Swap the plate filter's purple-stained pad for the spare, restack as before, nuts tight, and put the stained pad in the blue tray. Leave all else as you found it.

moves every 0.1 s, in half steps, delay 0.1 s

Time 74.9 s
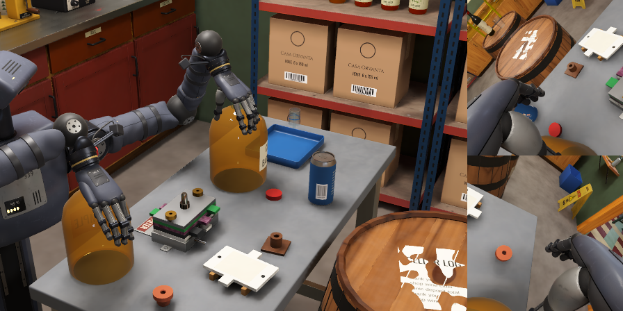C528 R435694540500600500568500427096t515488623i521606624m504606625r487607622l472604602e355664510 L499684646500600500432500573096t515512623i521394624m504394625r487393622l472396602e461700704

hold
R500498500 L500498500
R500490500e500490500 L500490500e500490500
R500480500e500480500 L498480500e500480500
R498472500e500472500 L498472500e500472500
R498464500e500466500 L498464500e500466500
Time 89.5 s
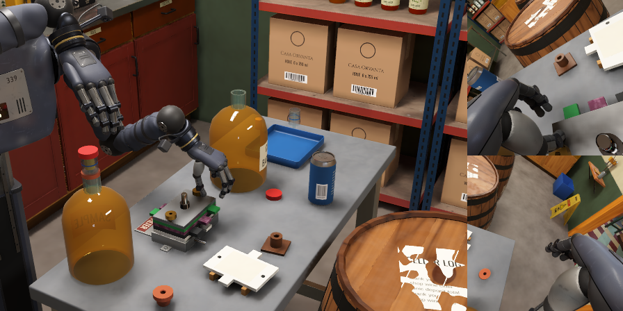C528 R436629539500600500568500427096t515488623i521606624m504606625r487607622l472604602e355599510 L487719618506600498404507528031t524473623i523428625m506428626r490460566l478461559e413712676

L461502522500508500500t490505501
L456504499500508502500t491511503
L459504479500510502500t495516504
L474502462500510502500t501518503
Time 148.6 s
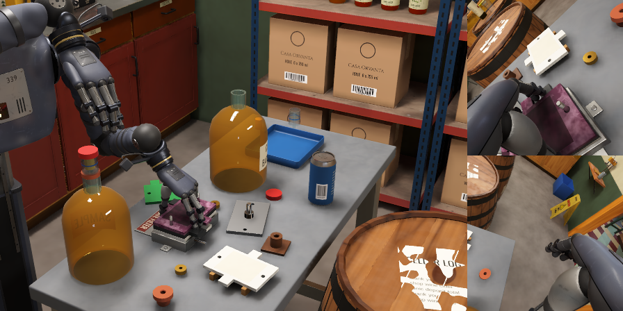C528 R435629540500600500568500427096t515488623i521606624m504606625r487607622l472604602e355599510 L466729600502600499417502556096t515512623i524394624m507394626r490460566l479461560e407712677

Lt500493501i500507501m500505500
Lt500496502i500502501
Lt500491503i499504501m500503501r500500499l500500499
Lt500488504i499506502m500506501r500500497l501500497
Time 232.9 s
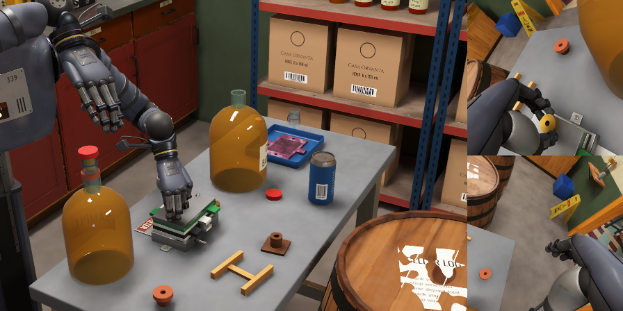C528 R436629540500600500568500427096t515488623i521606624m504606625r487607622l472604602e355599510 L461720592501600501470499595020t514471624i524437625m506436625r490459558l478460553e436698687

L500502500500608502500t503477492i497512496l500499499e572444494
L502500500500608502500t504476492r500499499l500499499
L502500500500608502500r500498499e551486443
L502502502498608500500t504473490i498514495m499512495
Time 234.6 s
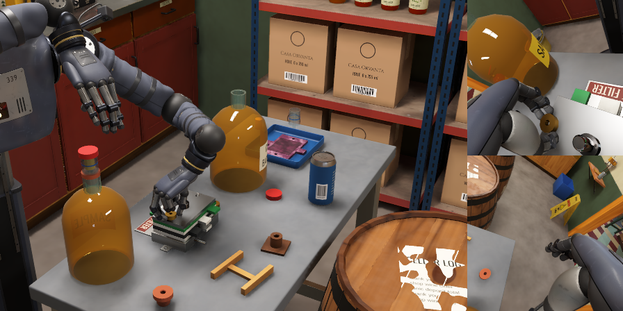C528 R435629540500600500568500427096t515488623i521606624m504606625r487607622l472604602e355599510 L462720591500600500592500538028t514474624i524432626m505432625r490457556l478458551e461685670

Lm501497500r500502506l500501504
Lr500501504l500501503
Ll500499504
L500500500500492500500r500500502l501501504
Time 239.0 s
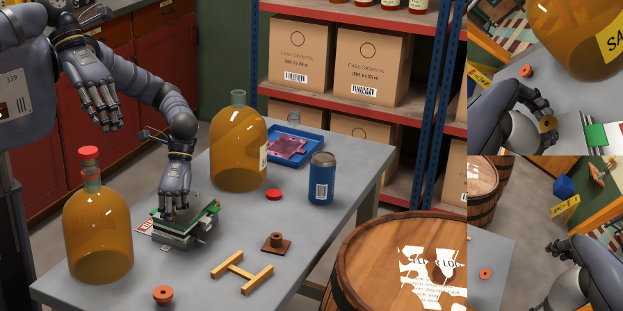C528 R435629540500600500568500427096t515488623i521606624m504606625r487607622l472604602e355599510 L461720592501600501530499595019t516470624i523436625m505436624r490459557l478459552e451684690

L502500498500606502500t502464483m500515493r499499499l500499499
L500500498500608502500
L500500498500586500500t501465484i498519493m501515494r500498499
L500498498500544500500
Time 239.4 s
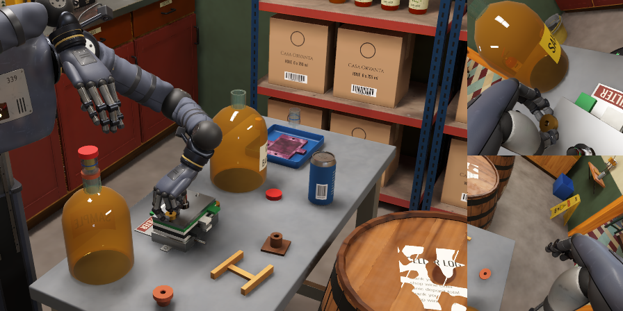C528 R436629540500600500568500427096t515488623i521606624m504606625r487607622l472604602e355599510 L461720592500600499587500549019t517470624i523436625m505436624r490458556l478458551e460683676

hold
Lt501466485i498518493m499515493
Lt500467486
Lt500483494i499509497m500508497
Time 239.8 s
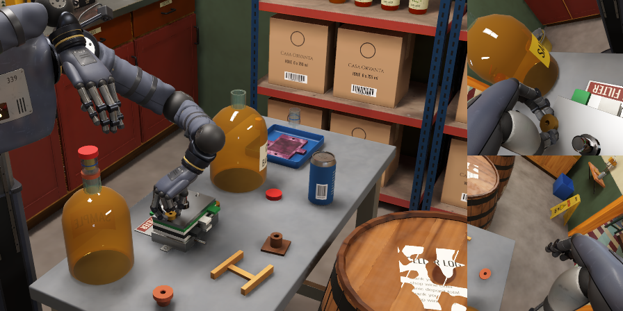C528 R435629540500600500568500427096t515488623i521606624m504606625r487607622l472604602e355599510 L461720591500600499592500539020t516470624i524436625m506436624r490457556l478458551e462683671

Lt501500500i499500500m501500500
Lt500501500i499498500m501498500
Lt500502500i499497500m500497500
Lt499503500i500497500m500496500
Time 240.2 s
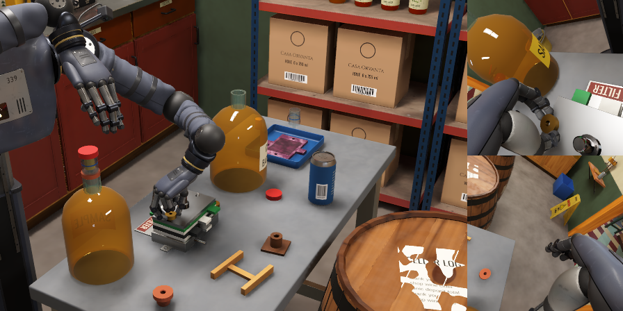C528 R435629540500600500568500427096t515488623i521606624m504606625r487607622l472604602e355599510 L461720591500600499592500539024t517473624i523434625m506434625r490457556l478458551e462684671

Lt499507500i500493500m500493500r500501502l500501501
Lt499506500i500495500m500496500r500503503l501503503
Lt499503500i500497500r500502506l500501504
L500500500500492500500r500501504l500501503
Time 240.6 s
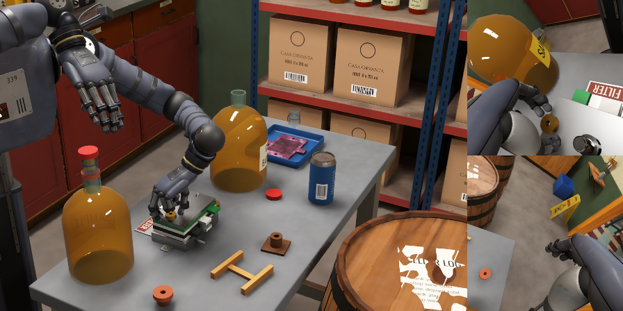C528 R435629540500600500568500427096t515488623i521606624m504606625r487607622l472604602e355599510 L461720591500600499592500539036t516479624i523428625m506428625r490459558l478460553e462684671

L500502500500478500500l500500502
L500502500500450500500r500500502l500500503
L500500502500418500500
L498500502500398500500r500500502e463496580
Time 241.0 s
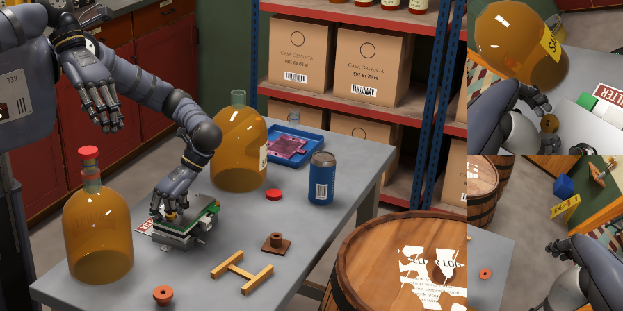C528 R436629540500600500568500427096t515488623i521606624m504606625r487607622l472604602e355599510 L461720591500600500583500555036t516479624i523428625m506428625r490460562l478460556e460683675

L498498502500392500500r500500502l501500502
L498498500500392500500r500500502e454506561
L498500498500392498500r500500502
L498500496500392498500l500501501e437554512
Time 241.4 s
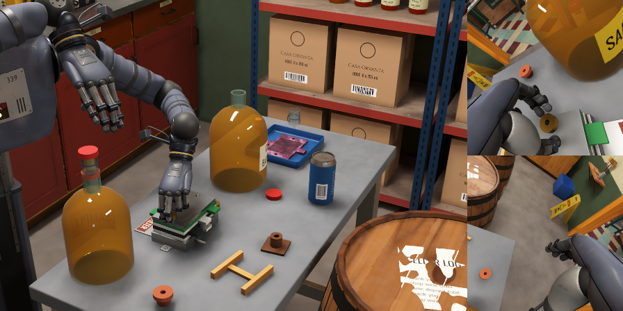C528 R435629540500600500568500427096t515488623i521606624m504606625r487607622l472604602e355599510 L461720592500600501512499599036t516479624i523428625m506428625r490460565l479460559e452683690

L498500496498392500500
L500498498498414500500
L500498500500454498500
hold
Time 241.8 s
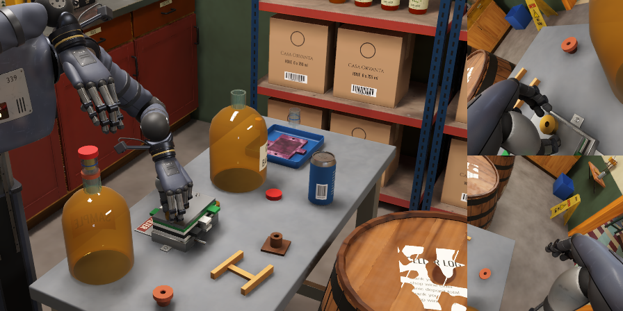C528 R435629540500600500568500427096t515488623i521606624m504606625r487607622l472604602e355599510 L461720591500600499447501585036t516479624i523428625m506428625r490460566l478461560e439695689

hold
hold
hold
Lt499497500i501503500m500503500
Lt499489500i501510500m500510500
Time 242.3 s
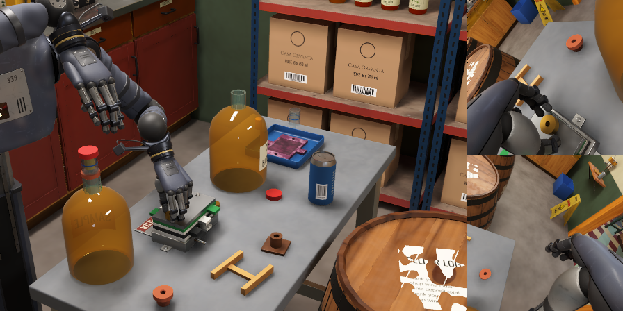C528 R436629540500600500568500427096t515488623i521606624m504606625r487607622l472604602e355599510 L461720591501600499445501584036t516479624i523428625m506428625r490460566l478461560e438697688

L500500500t500490498i500504499m500503499r500500499l500500499
Lt500499500i500501500m500501500r499500500l501500500
Lt501497499i499501500m500501500
Lt502481495i499510498m500510498r500500499l500499498
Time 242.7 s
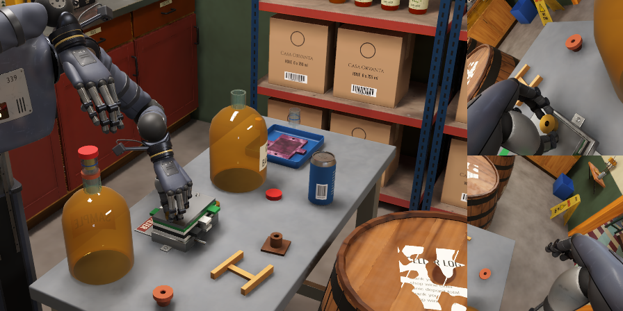C528 R435629540500600500568500427096t515488623i521606624m504606625r487607622l472604602e355599510 L461720591501600500446501584026t515474624i524433625m506433624r490460565l479461560e438697688

Lt504466486i498518494m499517493r500500497l500500497
Lt505460481i497520492m499519491l501500497
L500500498500502500500i497518493r500500497l501499497
L500500498500516500500i497519493r500500497l501499498
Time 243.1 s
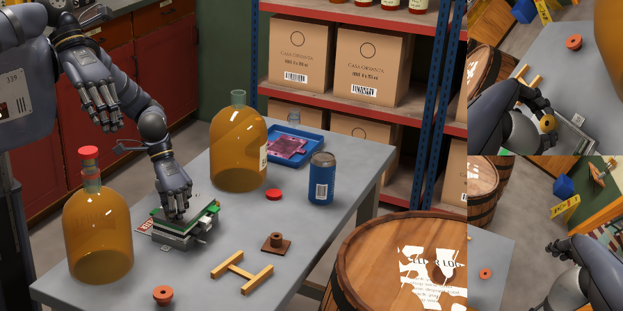C528 R435629540500600500568500427096t515488623i521606624m504606625r487607622l472604602e355599510 L461720591501600500446501584020t515471623i523437624m506436624r490460563l479461557e438697688

L500500498500534500500t505461481l500500498
L500500498500566502500r500500497l500500498e548446525
L500500498500594502500t504462482l500500498
L500500500500608500500t503464483i497518493m499517492r500499497l500499498e566436500
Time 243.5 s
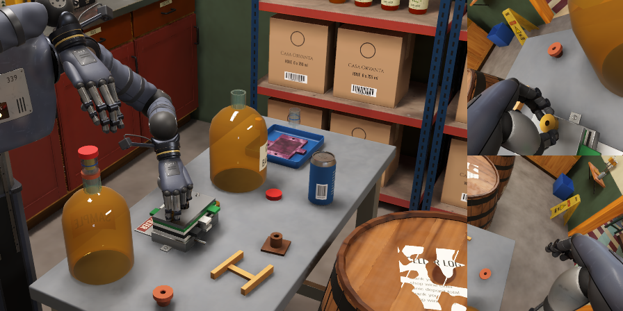C528 R435629540500600500568500427096t515488623i521606624m504606625r487607622l472604602e355599510 L461720591500600500478500598019t517471624i524437625m506436624r490460559l479460554e443690691

L498500500500608500500t502465484i497517494m499515493l500499498
L498500500500610502500t500466485m499514494
L498500500500610502500t498470488i498515495m500511495r500499499l500499499
L498500500500610502500t497468487i498517494m501512495l500499499
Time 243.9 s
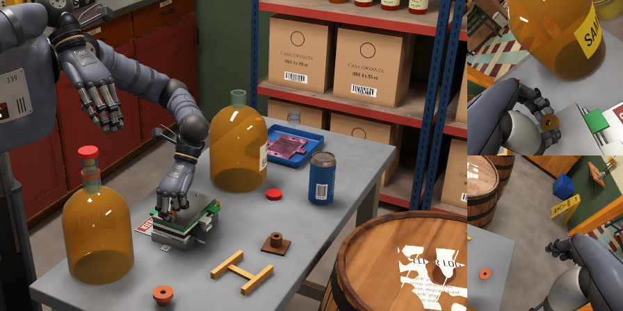C528 R435629540500600500568500427096t515488623i521606624m504606625r487607622l472604602e355599510 L462720591501600500554499584019t520470624i523435625m505438624r490459557l478459552e456680687

L498500500500604500500t495469487m501512495r500499499
L496498502500568500500t494470487r499499499
Lt492471488i498517494m500511495r499498499
L496500504500506500500t490472488m500510495
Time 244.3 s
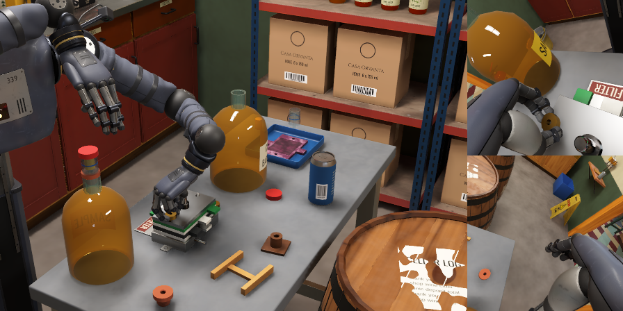C528 R436629539500600500568500427096t515488623i521606624m504606625r487607622l472604602e355599510 L462720591500600500592500540018t523470624i523435625m506439624r490458556l478458551e463682672

Lt489472489m500509496
Lt488473489
Lt496480493i499512496m501507497
Lt497492498i500504499m500502499
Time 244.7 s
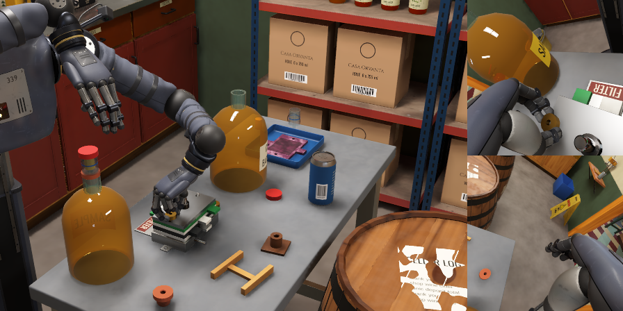C528 R436629540500600500568500427096t515488623i521606624m504606625r487607622l472604602e355599510 L462720591500600500592500539019t522470624i523435625m505438624r489457556l478458551e463682671

Lt501500500i500499500m500499500
Lt499502500i500498500m500498500
Lt499503500i500497500m500496500
Lt499504500i500496500m500495500
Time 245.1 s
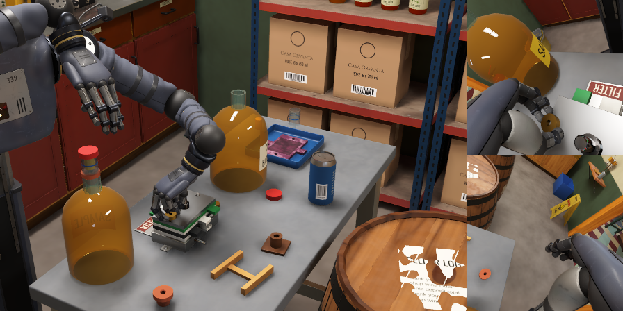C528 R436629540500600500568500427096t515488623i521606624m504606625r487607622l472604602e355599510 L461720591500600500592500538023t524472624i523433625m505437624r489457556l478458551e463682671

Lt495507500i500495500m501492500r500502504l501502504
Lt494505500i500497500m501493501r500501503l500501503
Lt494503500m501496501r500502506l501502506
Lr500501504l500501503
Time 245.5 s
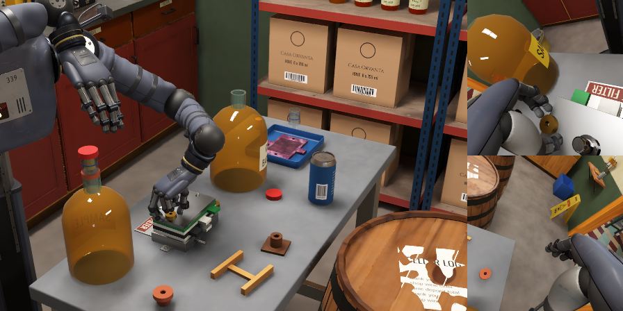C528 R435629540500600500568500427096t515488623i521606624m504606625r487607622l472604602e355599510 L461720591500600500592500538035t518478624i524428625m506428625r490458559l478459554e463682671

L500496500500498500500t498500500r500500504l500500503
L500478500500494500500r500500502l500500502
L500460502500490500500r500500502
L502454504500478500500t499500500r500500502l501500501
